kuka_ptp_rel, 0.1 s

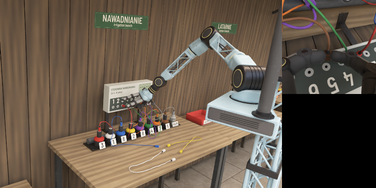R joints 47 68 36 94 -47 1 -65, 865 -192 212, 57 22 -79, 15 92 37, 7, tips 0 -18 157, 30 121 160, 0 12 159, -30 126 155. Torso joints 777. Camera -219 1374 868, 53 -80 -28, -82 -57 8

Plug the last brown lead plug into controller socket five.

PTP_REL {A1 0.15, A2 0.13, A3 0.34, A4 -0.29, A5 -0.07, A6 0.41, A7 -0.09}
GRIP(0.0)
